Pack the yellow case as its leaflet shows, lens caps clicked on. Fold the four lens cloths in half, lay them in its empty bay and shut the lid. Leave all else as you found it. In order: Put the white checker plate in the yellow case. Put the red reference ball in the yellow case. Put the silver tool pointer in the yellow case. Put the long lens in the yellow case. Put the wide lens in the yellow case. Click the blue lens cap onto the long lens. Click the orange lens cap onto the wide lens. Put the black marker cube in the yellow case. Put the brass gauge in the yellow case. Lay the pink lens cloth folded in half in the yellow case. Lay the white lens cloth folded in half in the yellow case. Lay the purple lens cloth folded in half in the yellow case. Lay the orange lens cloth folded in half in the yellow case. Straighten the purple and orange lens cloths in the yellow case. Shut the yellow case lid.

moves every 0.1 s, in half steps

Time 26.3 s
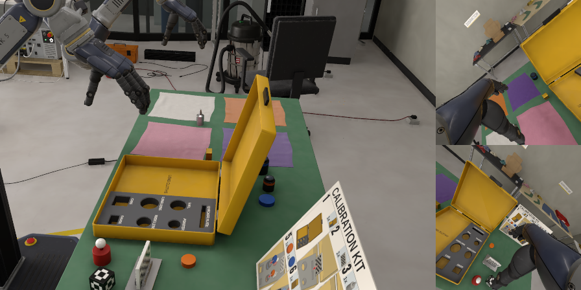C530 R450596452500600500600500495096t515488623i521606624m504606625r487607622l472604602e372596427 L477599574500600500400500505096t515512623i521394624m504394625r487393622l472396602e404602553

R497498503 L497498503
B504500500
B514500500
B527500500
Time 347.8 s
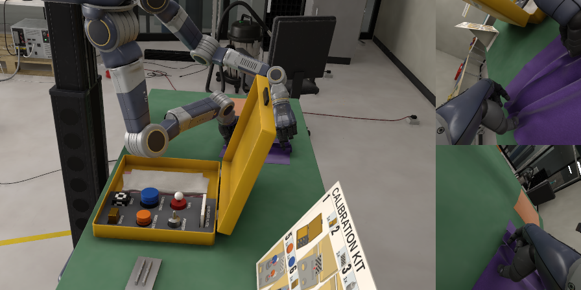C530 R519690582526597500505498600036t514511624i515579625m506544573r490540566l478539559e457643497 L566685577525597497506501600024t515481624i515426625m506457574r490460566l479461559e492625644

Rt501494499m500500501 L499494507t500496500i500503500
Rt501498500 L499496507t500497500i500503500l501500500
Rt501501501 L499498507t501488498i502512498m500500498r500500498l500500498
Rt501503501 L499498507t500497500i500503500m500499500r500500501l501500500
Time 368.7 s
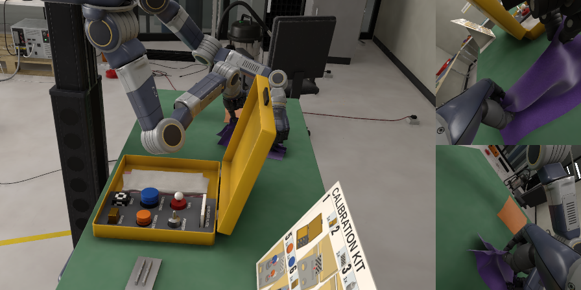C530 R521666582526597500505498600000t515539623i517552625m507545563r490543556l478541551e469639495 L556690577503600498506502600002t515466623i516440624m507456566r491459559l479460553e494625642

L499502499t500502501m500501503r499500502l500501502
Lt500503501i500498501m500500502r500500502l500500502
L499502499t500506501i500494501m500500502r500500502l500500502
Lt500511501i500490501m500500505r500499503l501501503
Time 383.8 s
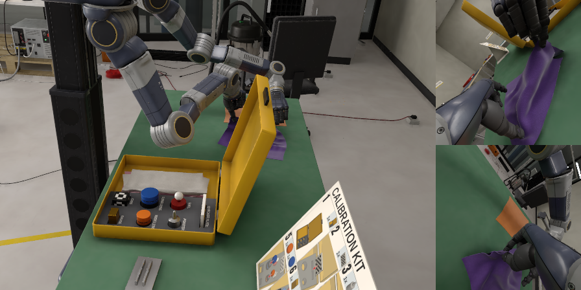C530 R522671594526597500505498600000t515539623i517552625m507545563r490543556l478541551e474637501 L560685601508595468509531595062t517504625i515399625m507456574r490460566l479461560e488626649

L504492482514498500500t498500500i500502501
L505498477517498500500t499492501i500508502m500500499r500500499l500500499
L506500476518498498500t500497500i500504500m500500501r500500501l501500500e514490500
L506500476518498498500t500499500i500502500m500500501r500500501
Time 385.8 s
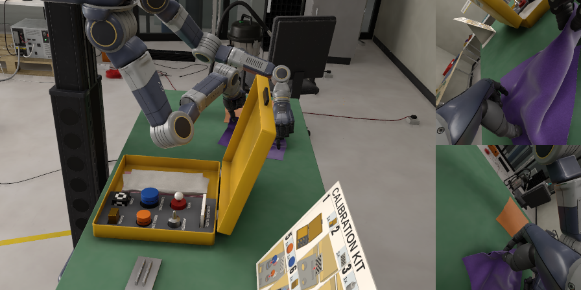C530 R522671594526597500505498600000t515539623i517552625m507545563r490543556l478541551e474637501 L564690591510599499506501600051t515499625i515409626m506457574r490460566l479461559e494624645

Li501513500m500500497r500500497l501500497
Lt500489500i500507500m500500497r500500497l501499498
Lt500489499i500506499m500500497r500500497l501499498
Lt500492499i500505499m500500497r500500497l500500498
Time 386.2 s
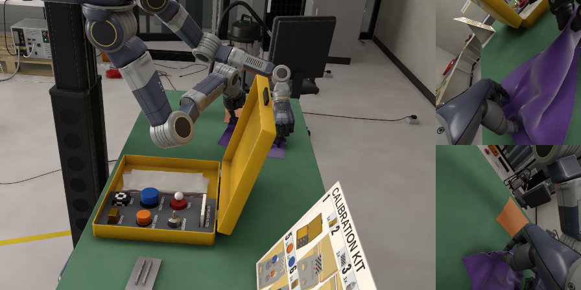C530 R522671594526597500505498600000t515539623i517552625m507545563r490543556l478541551e474637501 L564690591511599499506501600034t515488625i515422626m506456569r490460561l479460555e494623645

Lm500500497r500500497l500500498
Lt501494499i500502499r500499498
Li500502500m500499499
L496500496t501496500i500499500m500500502r500500501l500500501
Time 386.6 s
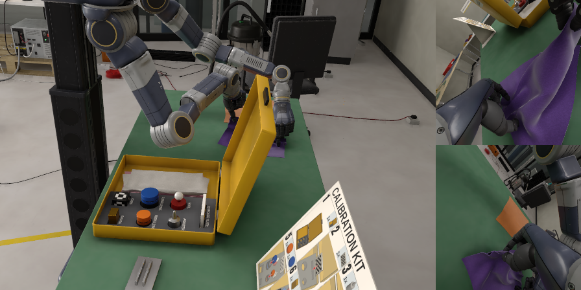C530 R522671594526597500505498600000t515539623i517552625m507545563r490543556l478541551e474637501 L564690591511599499506501600029t515485624i515426625m506456566r490459559l479460553e494623645

L496498496t501498500i500498500m500500505r500500504
Lt500501500i499496500m500500506l500501505
Lm500500505r500500502
Lt500499500i500501500m500500503r500500504l500501504
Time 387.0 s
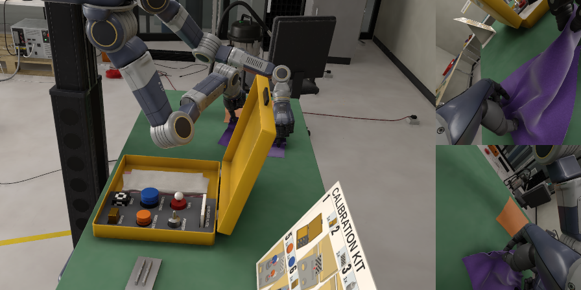C530 R522671594526597500505498600000t515539623i517552625m507545563r490543556l478541551e474637501 L564690591510599498506501600030t515485624i515422625m506456573r490460563l478461558e494624645

Lt501492500i501507500m500500501r500500502l500500501
Lt501486498i501514498m500500497r500500499l501499498
Lt502481497i502517497r500500497
Lm500500497l501499497
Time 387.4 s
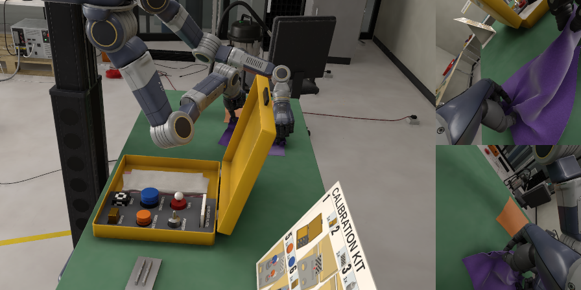C530 R522671594526597500505498600000t515539623i517552625m507545563r490543556l478541551e474637501 L564690591510599498506501600006t516469622i517438623m506456571r490460562l479460557e494624645

Lt500495500i500504500m500500497r500500497l500500498
Lt499501501i499499501l500500498
Lt499505501i499496501m500501500r499500500l501500500
Lt499508502i499492502m500501503r499500503l500501502
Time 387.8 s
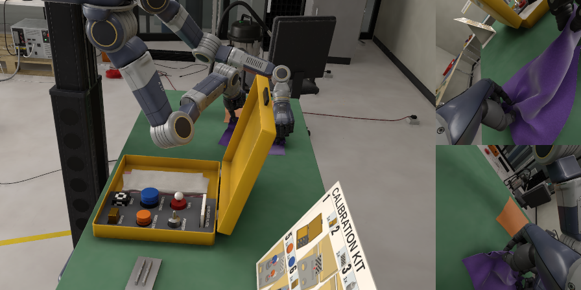C530 R522671594526597500505498600000t515539623i517552625m507545563r490543556l478541551e474637501 L564690591510599498506501600007t516469623i516438624m506457569r490460561l479460555e494624645

Lt499509502i499490502m500501504r500500504l500501504
Lt500507501m500500502r500500504l500501504
Lt500506500m500500502r500500502l500500502
Lt500505500m500499502r500500502l500500501
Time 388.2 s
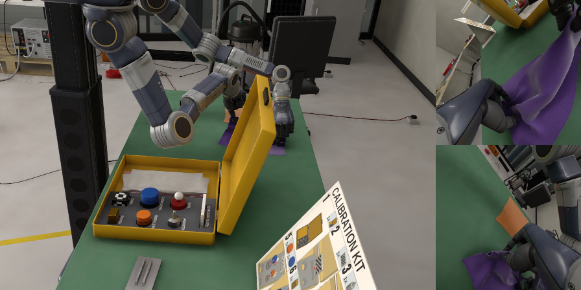C530 R522671594526597500505498600000t515539623i517552625m507545563r490543556l478541551e474637501 L564690591510599498506501600018t515476624i515429625m506457572r490460565l479461559e494624645

Lr500500501
Lt500500501i500501500
Lt501492499i501508498r500500499l501500499
Lt501485497i501515496m500500497r500500497l501500497
Lt501480495i502517495
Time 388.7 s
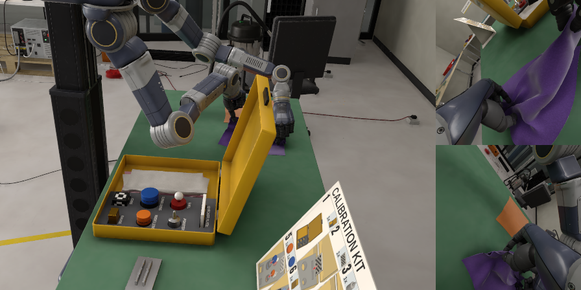C530 R522671594526597500505498600000t515539623i517552625m507545563r490543556l478541551e474637501 L564690591510599498506501600009t516471623i516437624m506457573r490460565l479461558e494624645

Lt501483495i502515495m500500497r500500497l501500497
Li501509497m500500497r500500497l501500497
Lt501496499i501504499m500500497
Lt501499501i500501501m500500497r500500497l500500498
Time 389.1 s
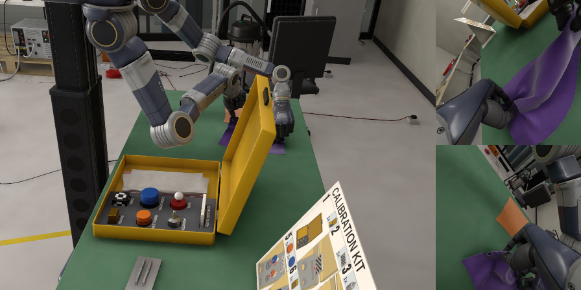C530 R522671594526597500505498600000t515539623i517552625m507545563r490543556l478541551e474637501 L564690591510599498506501600000t515461621i517445622m506457569r490460561l479461555e494624645

Lt500502501i499499501m500500497l500500498
Lt500503502i499498502m500500497r500499498l500499498
Lm500499498l500499499
Lt500503501i500497501m500499500r499498500l500499501
Lt500501501i500499501m500500502r499499502
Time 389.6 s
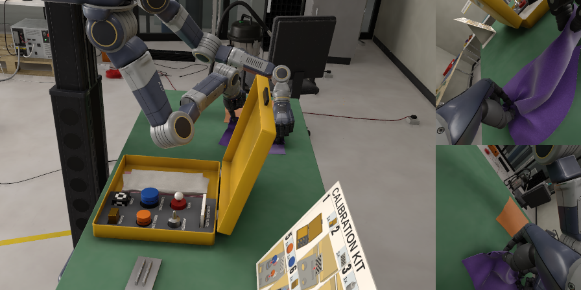C530 R522671594526597500505498600000t515539623i517552625m507545563r490543556l478541551e474637501 L564690591510599498506501600001t515465623i516442624m507456565r490459558l479460553e494624645

Lm500500504l500500502
Lr500500503l500500502
Lm500500503l500500502
hold
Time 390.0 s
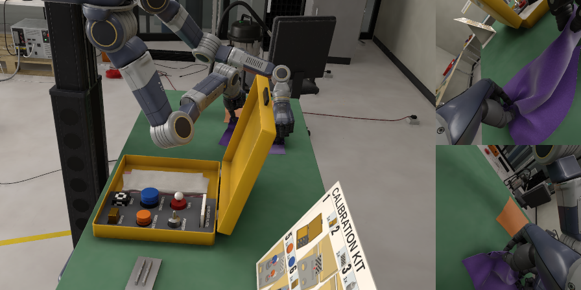C530 R522671594526597500505498600000t515539623i517552625m507545563r490543556l478541551e474637501 L564690591510599498506501600002t515465624i516441625m507456570r490459562l478460556e494624645

Lm500500502r500500502l500500502
Lt500496500i500503500m500500504r500501504l501501504
hold
Li500504500
